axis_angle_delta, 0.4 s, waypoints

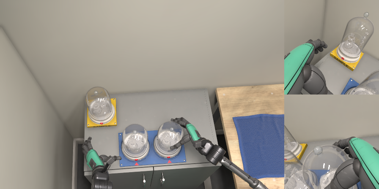R 508 -29 172, 29 72 -63, 94 -34 4, 96, tips 16 -18 120, 21 108 123, 4 108 125, -13 102 122, -28 99 105. L 517 275 170, 50 -51 -70, -71 -70 0, 96, tips 15 31 112, 21 -124 112, 4 -124 114, -12 -125 110, -29 -120 89. Camera 136 219 1406, 43 -12 -90, -25 -97 1

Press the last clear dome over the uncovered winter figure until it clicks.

right position: -0.3 -0.4 -2.3; rotation: -0.41 0.85 -0.32 0.1; thumb: -0.3 1.9 0.4; index: -0.1 -1.7 0.5; middle: 0.1 -0.7 0.1; ring: 0.1 -0.4 0.1; little: 0.0 0.1 0.0
left position: 0.0 0.0 0.0; thumb: 0.1 0.1 0.0; index: 0.0 0.0 0.0; middle: 0.0 0.0 -0.1; ring: 0.0 0.0 0.0; little: 0.0 0.0 0.1
